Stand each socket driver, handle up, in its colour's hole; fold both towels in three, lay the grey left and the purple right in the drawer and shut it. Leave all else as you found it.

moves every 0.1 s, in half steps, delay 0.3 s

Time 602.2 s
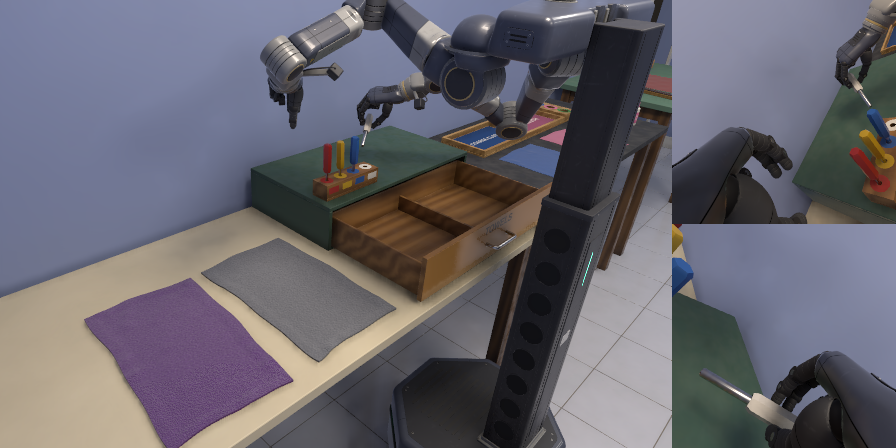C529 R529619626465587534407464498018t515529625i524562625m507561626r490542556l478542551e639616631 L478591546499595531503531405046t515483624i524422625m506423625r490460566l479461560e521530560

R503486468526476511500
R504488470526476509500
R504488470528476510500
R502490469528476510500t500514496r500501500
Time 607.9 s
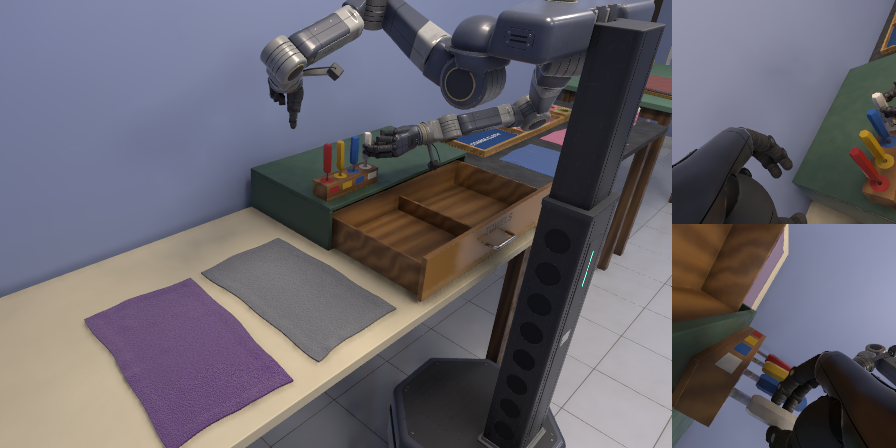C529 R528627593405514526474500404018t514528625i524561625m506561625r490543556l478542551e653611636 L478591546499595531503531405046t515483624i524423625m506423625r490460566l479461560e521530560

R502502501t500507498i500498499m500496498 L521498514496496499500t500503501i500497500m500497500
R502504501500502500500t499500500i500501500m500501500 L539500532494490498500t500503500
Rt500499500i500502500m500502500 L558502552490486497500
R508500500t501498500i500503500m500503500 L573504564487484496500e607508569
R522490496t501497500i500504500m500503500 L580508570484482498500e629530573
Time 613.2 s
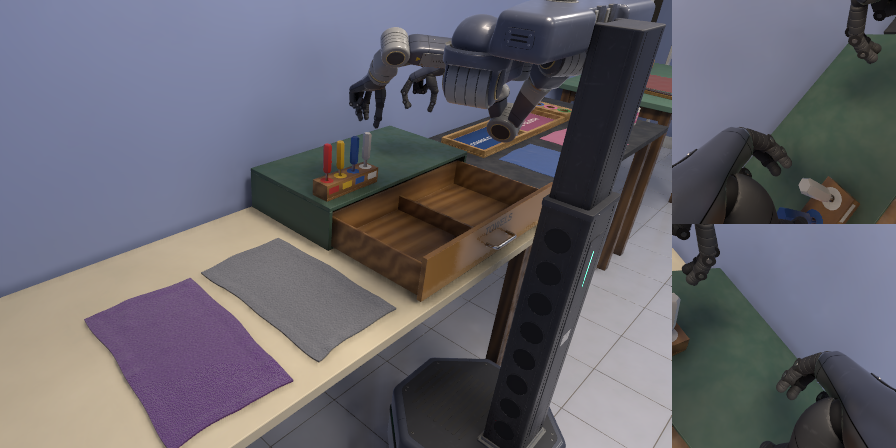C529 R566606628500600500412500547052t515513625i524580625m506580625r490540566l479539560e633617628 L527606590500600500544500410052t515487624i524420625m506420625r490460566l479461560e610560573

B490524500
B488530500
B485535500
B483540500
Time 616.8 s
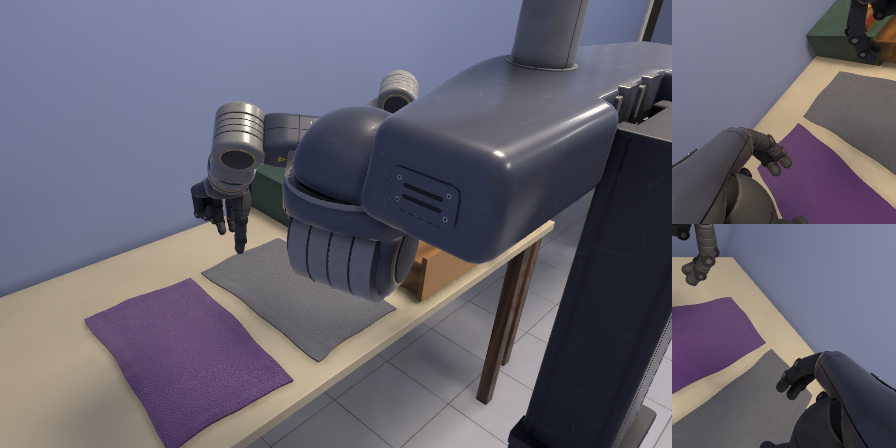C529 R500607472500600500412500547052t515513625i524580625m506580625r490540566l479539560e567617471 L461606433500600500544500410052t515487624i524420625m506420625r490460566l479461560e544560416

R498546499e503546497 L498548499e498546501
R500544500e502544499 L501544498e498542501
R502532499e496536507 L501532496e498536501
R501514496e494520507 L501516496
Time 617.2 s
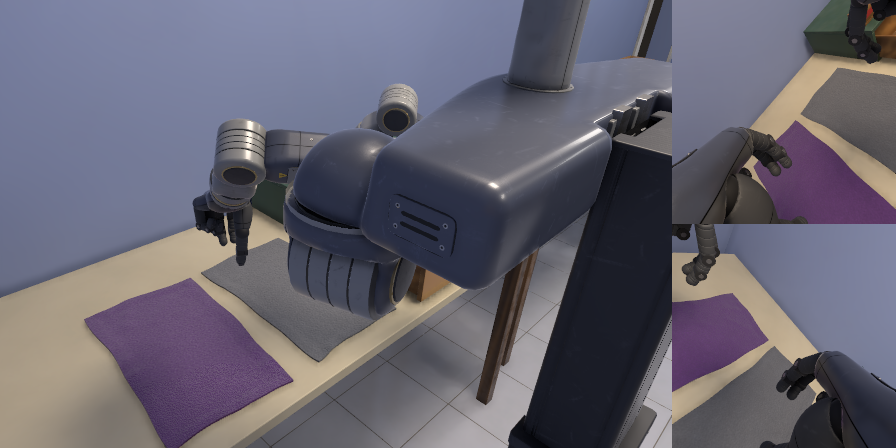C529 R499615471500600500412500547052t515513625i524580625m506580625r490540566l479539560e567626471 L461614432500600500544500410052t515487624i524420625m506420625r490460566l479461560e544569416

Re497504503
L501498498
hold
hold
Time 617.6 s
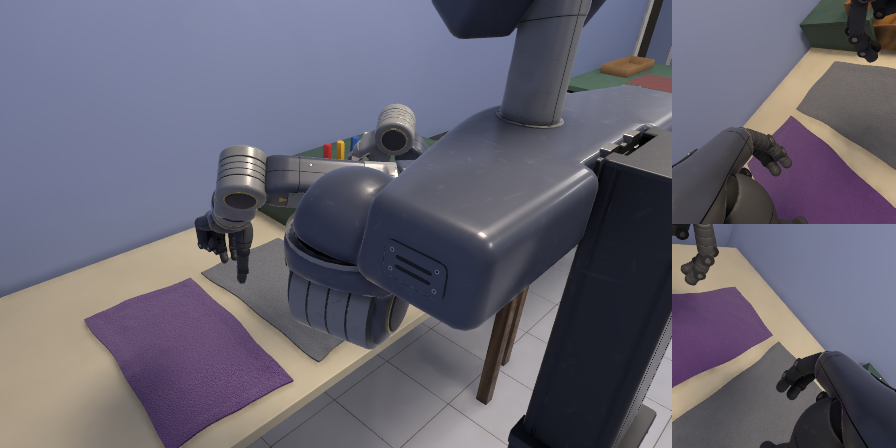C529 R500620471500600500412500547052t515513625i524580625m506580625r490540566l479539560e567631472 L461620432500600500544500410052t515487624i524420625m506420625r490460566l479461560e544574416

R484514500 L483514501
R462528502500502500500 L464528509500502500500
R443540505 L444542514
R428550507500502500500 L433552519500502500500
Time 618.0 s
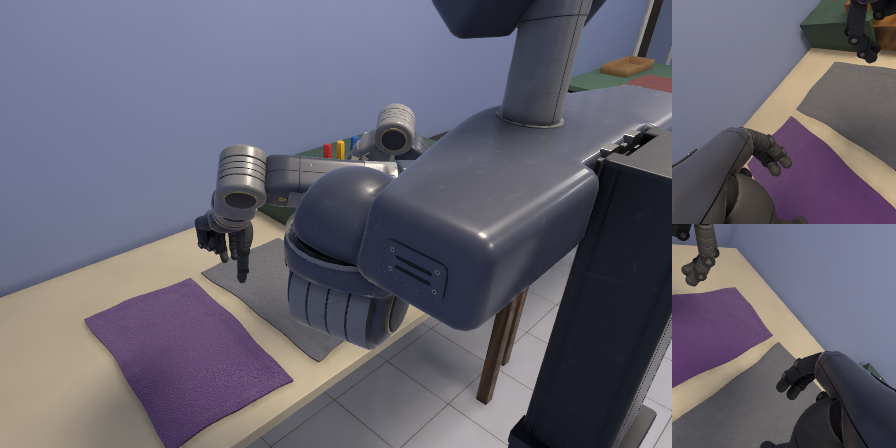C529 R499621471500600500412500547052t515513625i524580625m506580625r490540566l479539560e567631471 L461620433500600500544500410052t515487624i524420625m506420625r490460566l479461560e543574417

R421556509 L426558521502502501500e424524528
R419558508502504501500 L424558520502504501500
R421558509 L424558520
R419558508501502502500 L425558523502502501500
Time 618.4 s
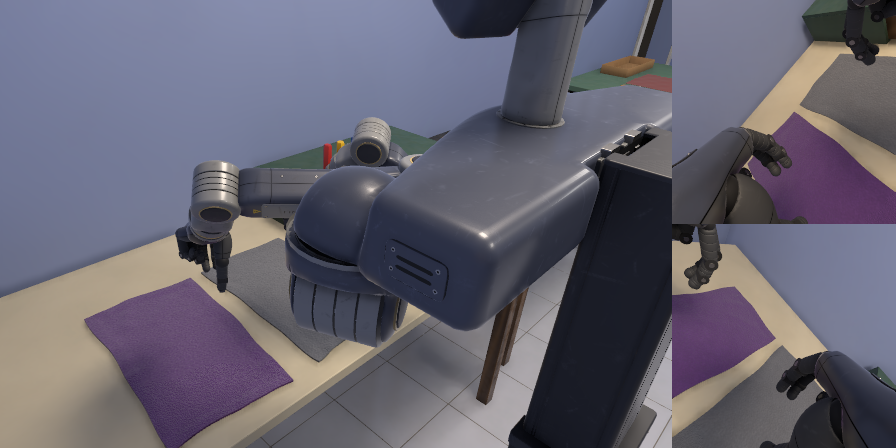C529 R483632473501600499412501548052t515513625i524580625m506580625r490540566l479539560e563632469 L446632437500600500542499409052t515487624i524420625m506420625r490460566l479461560e528580423

R419558508501502502500 L425558523502502501500e424532506
R418558510501504502500 L423558522501504502500e421528501
R418558510501504502500 L423558522e418526496
R418556510 L423558522501502502500
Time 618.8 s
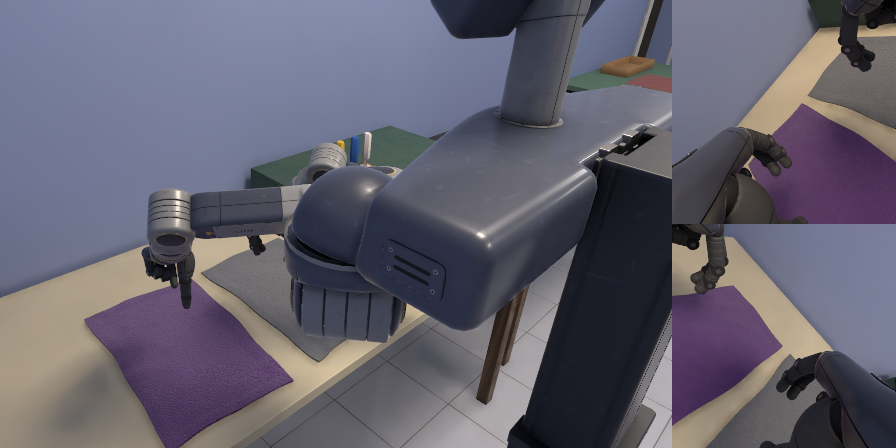C529 R468644476501600500413501550052t515513625i524580625m506580625r490540566l479539560e556631468 L431643442501600500541500409052t515487624i524420625m506420625r490460566l479461560e511587426

R421556509501504502500 L425558523502502501500
R421556509 L427558523502504501500
R427562509 L434564521e420526474
R440566508499502504500 L445568518499502502500e429526470
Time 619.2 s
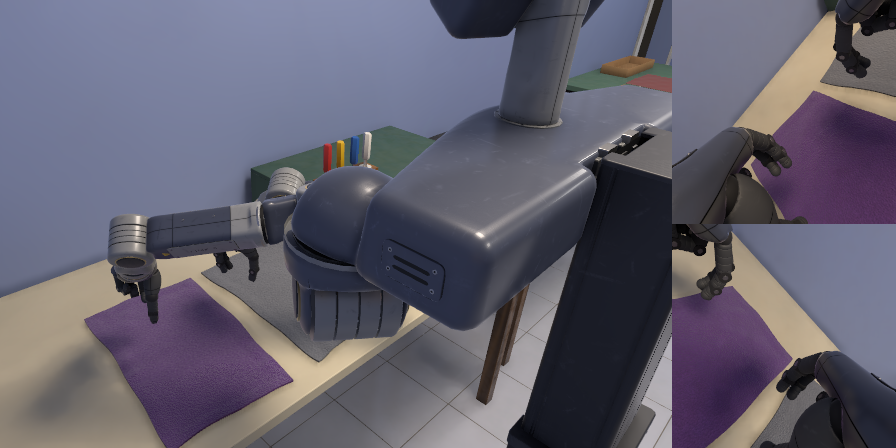C529 R450657478501600500415501552052t515513625i524580625m506580625r490540566l479539560e546626467 L414657447501600500538500408052t515487624i524420625m506420625r490460566l479461560e493593424

R465566505 L468566510e452530472
R489560501501502502500 L491560502e477530477
R502548499 L502546501e490524483
R504532499 L502532499e491516487
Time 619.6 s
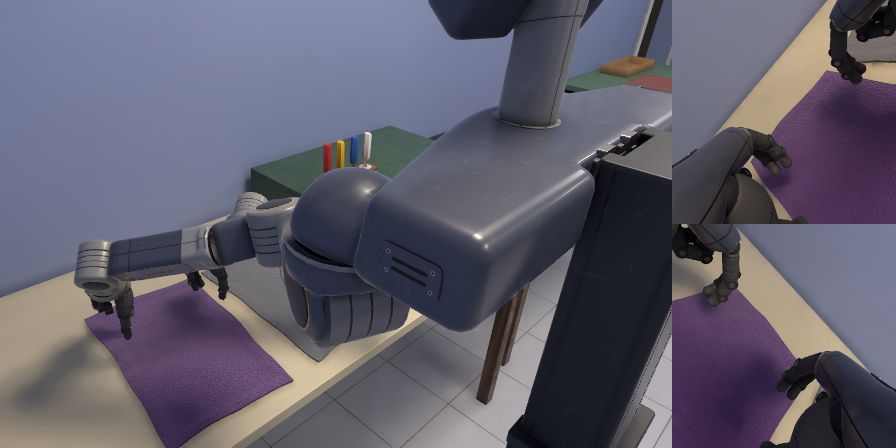C529 R435672480501600499415501553052t515513625i524580625m506580625r490540566l479539560e536622464 L400672451502600500536499407052t515487624i524420625m506420625r490460566l479461560e478599418

R502518499 L502516499501500502500
L502504501
Rt500501500 Lm501499500
hold
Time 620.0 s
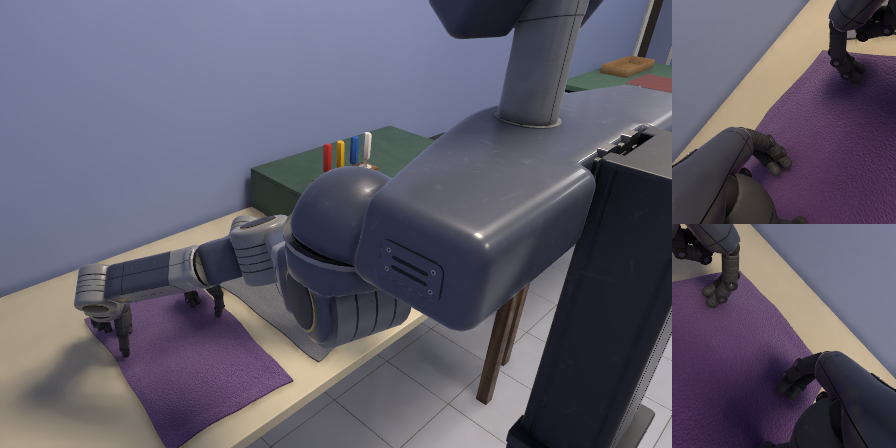C529 R434681480500600500416500554052t515513625i524580625m506580625r490540566l479539560e535622462 L399681452501600500536500407052t515487624i524420625m506420625r490460566l479461560e477602415

Rt500504500i500496500m500496500 Lt500495500i500504500m500504500
Rt500505500i500495500m500495500 Li500505500
Lt500495500i500505500m500504500
Rt500505500i500496500m500495500 L502504499t500495500i500505500m500504500
Ri500496500m500495500 Li500505500m500504500
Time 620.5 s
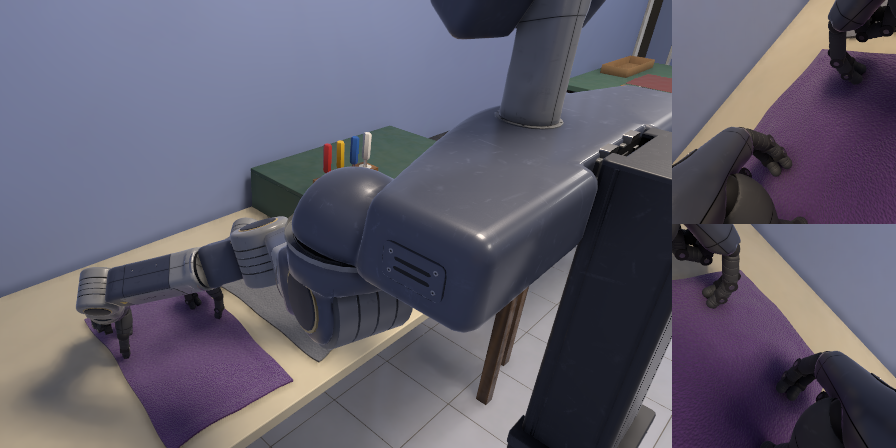C529 R434681480500600500416500554048t515514625i524577625m506577625r490540566l479539560e535622462 L399681452500600501536500407048t515485624i524423625m506423625r490460566l479461560e477603415

Rt501505500i500496500m500495500 Lt501496500i500505500m500504500
R504504501t501505500i500496500m500495500 Lt501495500i500506500m500504500
Rt500505500i500496500m500495500 Li499506500m500504500
Rt500506500i500496500m500495500 Lt501495500i499507500m500504501
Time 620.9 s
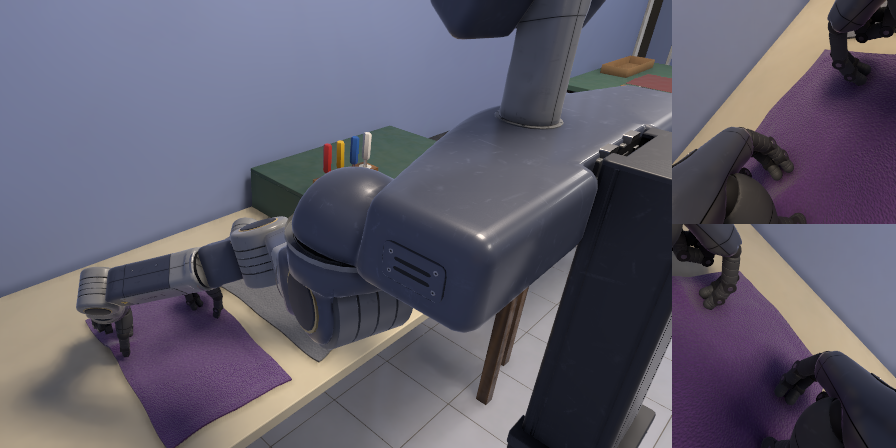C529 R434681480500600500416500554039t515518625i524573625m506572625r490540566l479539560e535622462 L400681452500600501536501407041t514483624i524427626m506427625r490460566l479461560e477603415

Rt500506500i500496500m500495500 L501502496t500495500i499507499m500504500
Rt500506500i500495500m500495500 Lt500495500i500508499m500505500
Rt500507500i500495500m500495500 L501504496t500495500i500507500m500505500
Rt500507500i500495500m500494500 Lt500495500i500505500m500505500
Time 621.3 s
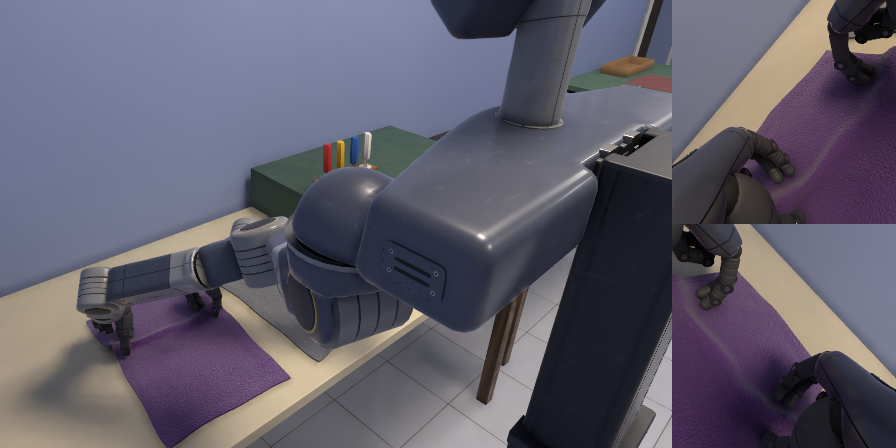C529 R434681480500600500416500554030t515523625i524568625m506567625r490540566l479539560e535622462 L400681452500600501536501407032t515479624i524433626m506432625r490460566l479461560e477603415

Rt500507499i500495500m500494499 Lt500494500i500506500m500505500
Rt501507499i500495500m500494499 Lt501494500i500507500m500505500
Rt501507500i499494500m499494500 Lt501494500i499507500m500505500
Rt500505500i499494500m499495500 Lt501494500i499508499m500506500
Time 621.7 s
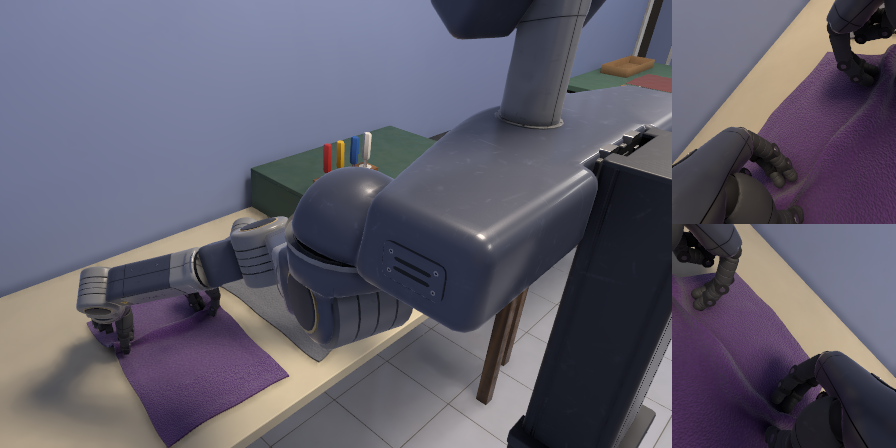C529 R434681480500600500416500554018t514529625i524563626m507561626r490540566l479539560e535622462 L400681452500600501536501407021t514474625i524439626m507437625r490460566l479461560e477603415

Rt500505500i499493500m500494500 Lt500493500i499509499m500506500
Rt500506499i500493499m500493499 Lt500493499i499509498m500506499
R506506502t500507499i500492499m500493499 Lt500492499m499507499
Rt500504500i500492499m499497499 Lt500496499i499506498m499507499
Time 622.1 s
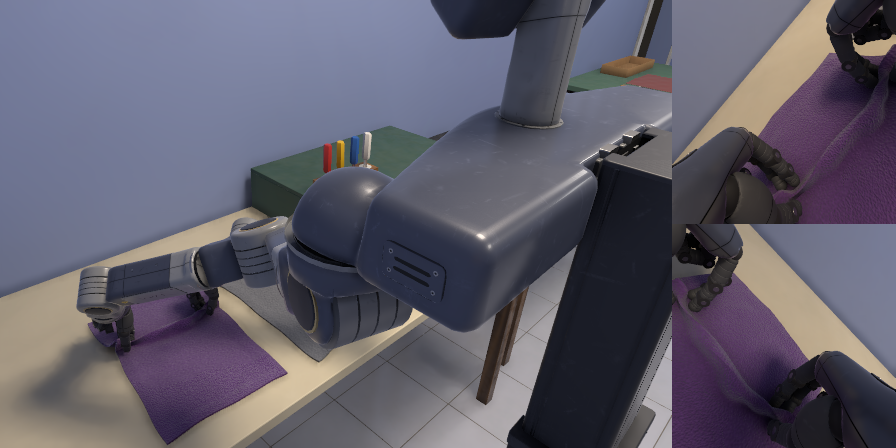C529 R434681480499600500416499554006t515535625i524557626m507556626r490540566l479539560e535622462 L400681452500600501536501407008t515468625i525447626m507443626r490460566l479461560e477603415

Rt500503499i499492498 L500504494t500497499i499503499m499507499
Rt502521493i497489496m499488495r500500499l500500499 Lt501495499i499503499m500502499
Rt504537483i494484493m498480490r500500497l501500497 Lt502479493i496511496m499508495r500500498l500500499
Rt507549472i492479489m497475485 Lt505464484i494518492m498516490r500500497l500500497
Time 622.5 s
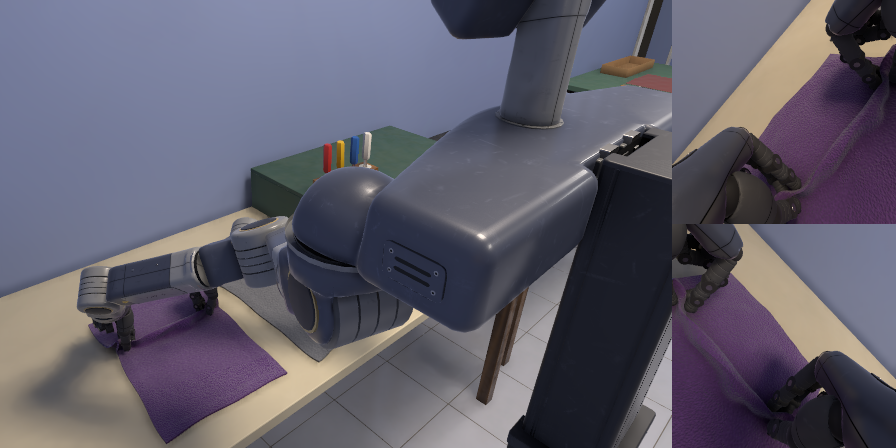C529 R434681480499600500416499554004t515534626i525551626m506555627r490540566l479539560e535622462 L400681452500600501536501407005t514468625i525449626m506447626r490460566l479461560e477602415

Rr500500497l501501497 Lt507455475i492524488m498521487
R506508500r500500497 Lt507456475r500500497l501500497
Ri491478489r500500497l500500498 Lr500500497
Rr500500497l500500498 Lt507456475i492523488m498520487l500500498
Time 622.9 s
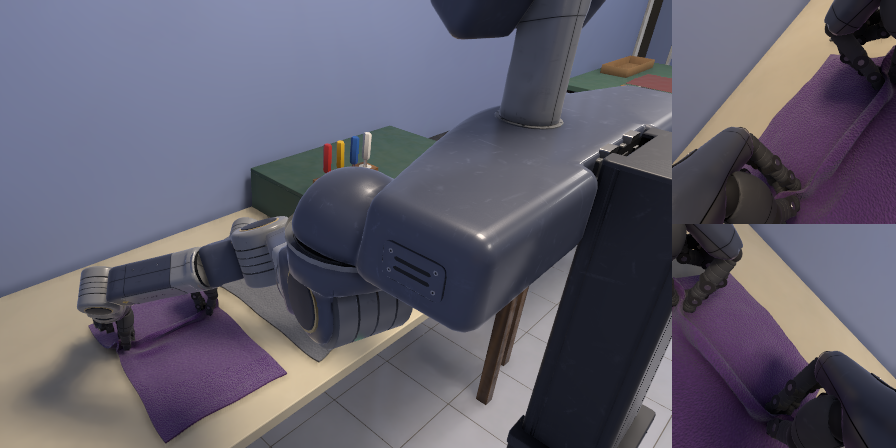C529 R434681480499600500416499554001t516536625i525550626m507553627r490540563l479540556e535622462 L400681452500600501536501407000t515465625i524451625m507448625r491460564l479461557e477603415

Ri492477488l500500498 Lr499500497l500500498
Rt506548472i491477488m497475484r500501497l500501498 Lm498521487l500500498
Rl500501498 Lr500499497l500499498
Rr500501498l500501498 Lt507455475l500499498e501520490
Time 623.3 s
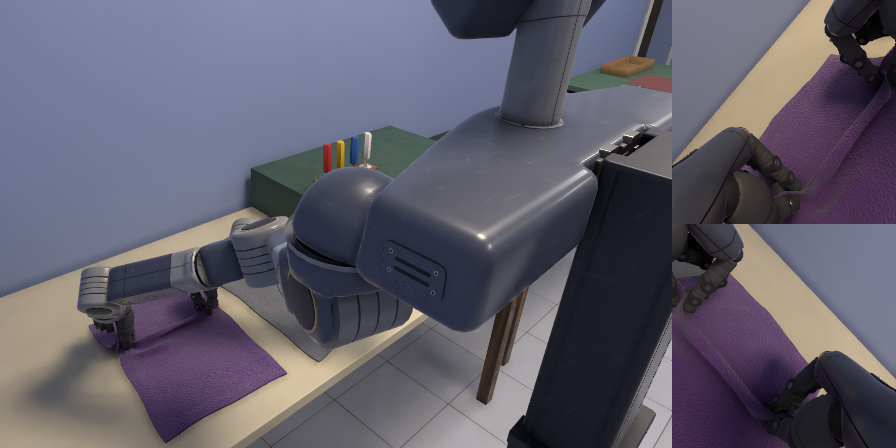C529 R434681480499600500416499554001t515536625i524551626m507553627r490540559l479540553e535622462 L400681452500600501536501407000t515464624i524451625m506449625r490460560l479461554e477603415

L498502493r500499498e505536483
Rr499501499l500501499 Lr499499498l500499499e506542479
Ll500499499e503542476
Rr500501499 Lr500499499e501540475
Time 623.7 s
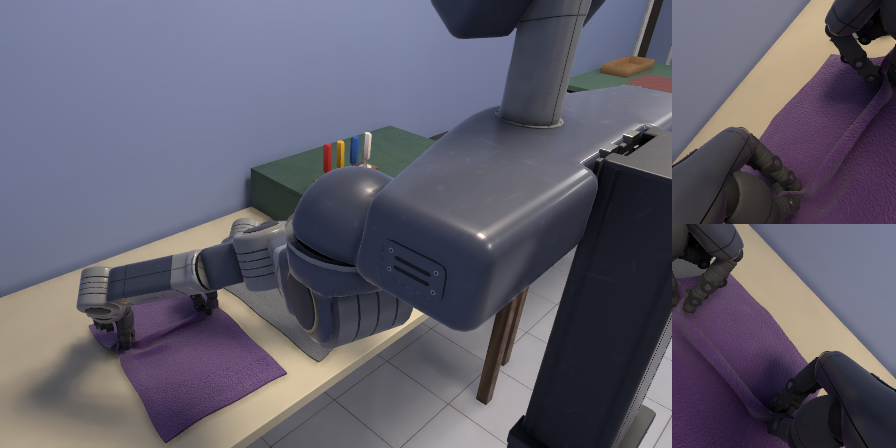C529 R434681480499600500416499554001t515536625i525550626m507553627r490541557l478541551e535622462 L400681452500600501536501407000t515464625i524451625m506449625r490459558l479460552e478606414

Rr500501499 Lr500498499l500499499e499538473
Le496538470
Le494536469
Le492532469
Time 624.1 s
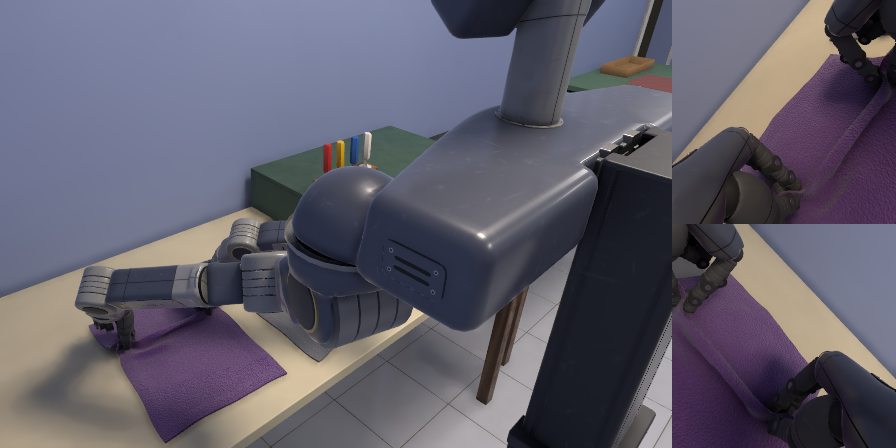C529 R434681480499600500416499554001t515536625i525550626m507553627r490542556l478542551e535622462 L400681452500600501536500407000t515464625i525451625m506448626r490458556l478458551e479615409

Le490530468
Le488528468
R511494497502500501500 L501490490501498502500e498528470
R517472490505500504500 L507468483505498505500e514526479
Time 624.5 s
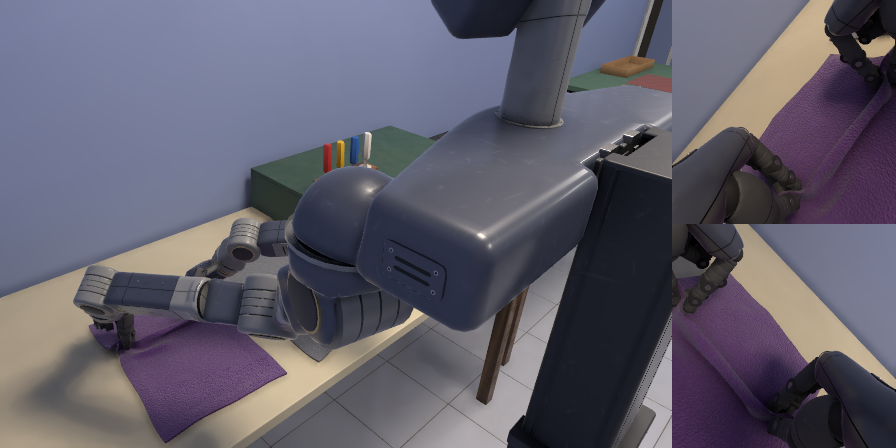C529 R434681480499600500416499554001t515536625i525550626m507553626r490543556l478542551e535622462 L400681452500600501536500407000t515464625i525450625m506448626r490457556l478458551e479622403

R526446482509502507500 L516440473508500508500e533524486
R535420472512502508500 L525418463511500511500e541526488
R547424457516500511500 L537422448515500514500e552534477
R560444440516500511500 L550442431515500514500
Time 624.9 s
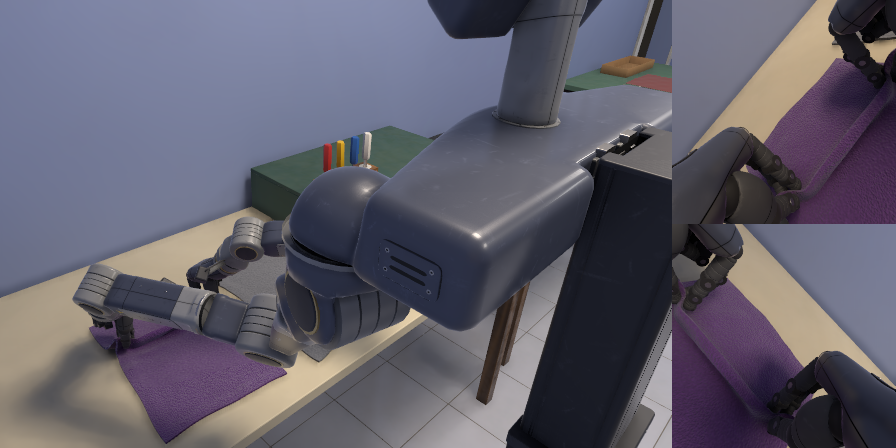C529 R436675478496600504416495554001t515536625i525551626m506553627r490543556l478542551e540625463 L401675450497600504537505407000t515464625i525450626m506448626r490457556l478458551e483628398

R568466428514500510500 L560466419513500512500
R572484422514502508500 L566484413512500510500
R572498422512502508500 L565496414512500510500
R566506427512500508500 L560506417510500509500t506456474
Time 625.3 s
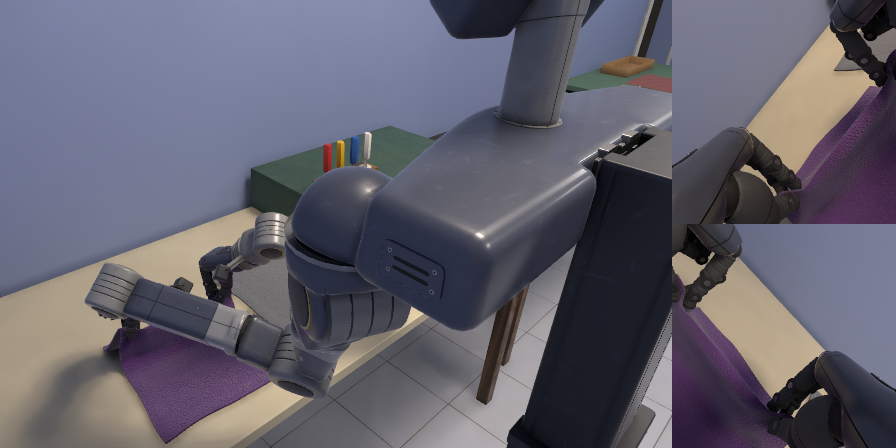C529 R447662465487598514417481552001t516536625i525551626m506553627r490543556l478542551e551634459 L412662437487598515535519408000t515463625i525450626m506448626r490457556l478458551e496638388

R559514438511500505500e551528458 L553514428508500508500
R549522449507502504500e546520463 L543520442507500506500
R541530457505502504500 L535528450505500505500
R538536461506502502500 L531534455505500505500
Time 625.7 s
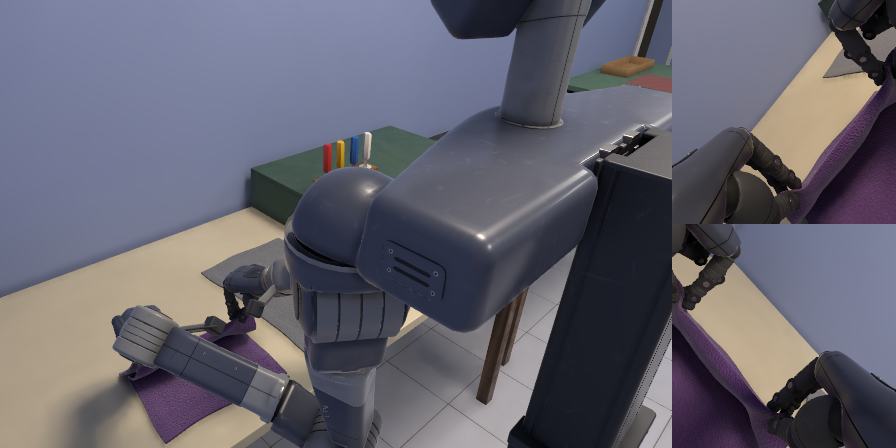C529 R460663449481595523418471550001t516536625i525551626m507554627r490543556l478542551e564642449 L425663421481595523534528410000t515463624i525450626m506448626r490457556l478458551e508647358

R539540463506502502500 L531538455505500504500
R539540465506500502500 L531538455505500504500
R536536468504500501500 L530536459
R530530475504502501500 L524530465501498502500
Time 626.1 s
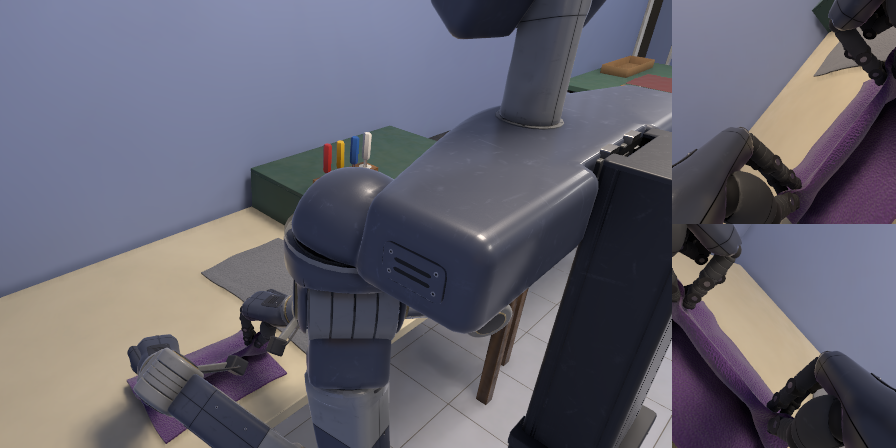C529 R469672438478594527420467549001t516536625i525551626m507554627r490543556l478542551e574646439 L434671410478594527533533411000t515463624i525450626m506448626r490457556l478458551e510642327

R521520485 L515520477e505478460
R511510497 L505508489501500502500e498488479
hold
hold
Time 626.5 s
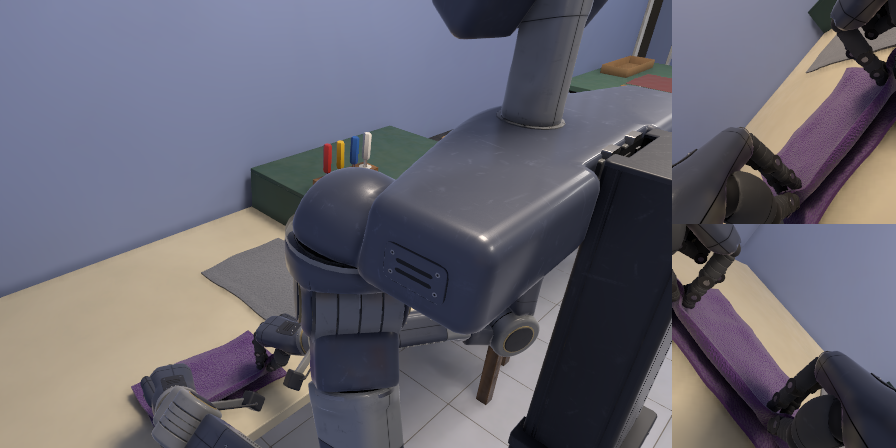C529 R473677433477593528420465549001t516537625i525551626m507554627r490543556l478542551e581647431 L438676405477593528533535412000t515463624i525450626m506448626r490457556l478458551e512636314

R505498505 Lt506456475
R505494505t505541478i493482491m498480487r500500501l500499501 L499494496t505463481i493519491m498517489r500500501l501501501
R505490505502500501500t501515493i499503500m500500496r500499502l500500503 L501490496t502487494i498499499m500498497r500503503l500501501
R505488505t499485500i500523501m500519499r500498506l501498506 L501488496t500516500i501478500m500478499r500504506l501503505
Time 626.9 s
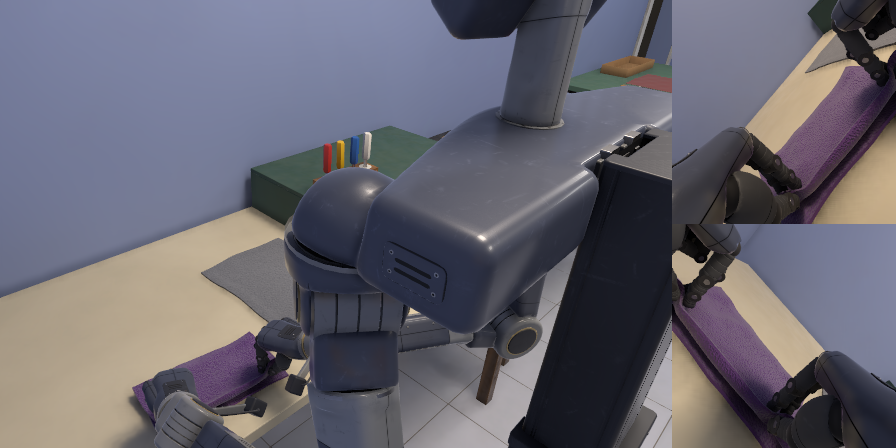C529 R473677433477593528420465549001t516537625i525551626m506554627r490543556l478542551e581647431 L438677405477593529533535412000t515463624i525450626m506448626r490457556l478458551e512636313

R505488504t499475500i499525499m500523499r500498508l501498507 L502486494499502504500t500525501i500475500m500473500r500501505l501502508
R506486500t499471500i498522498m499524500r500499507 L506482493t500529500i499479498m499475500r500500504
R507484496t500486499i498511498m500512499l500499503 L512480493t500513500i498487499m500490500r500500502
R514478487i499504500m500504500r500500502 L518476486i499495499r500500502
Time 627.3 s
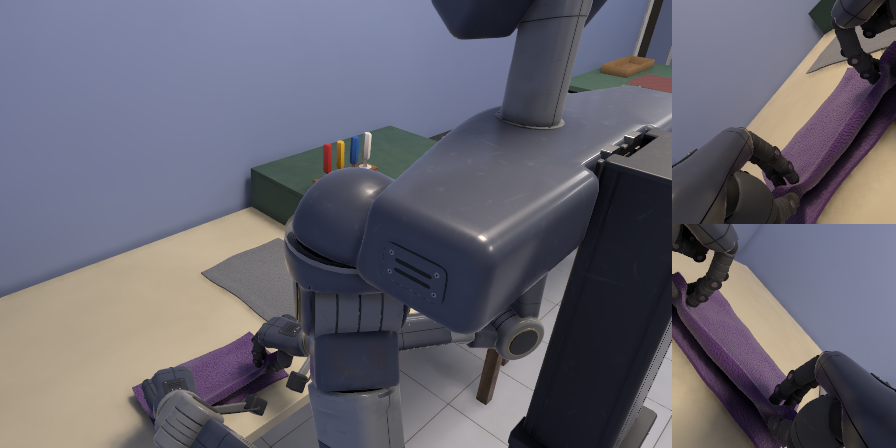C529 R474675433477593529420465548029t515526625i525570627m507570626r490540562l479540557e582647430 L438675404476593528532535412030t515475625i525431626m507429625r490460561l479461556e513635312

R519472485t500501500m500499500 L522472489t499498500i500498500r500500502
R520474510498500499500i500499500 L521476520497500497500m500501500r500500502
R519480545495500496500 L519486559493498494500t500499500r500500502
R515488581493498494500 L515494587491498493500
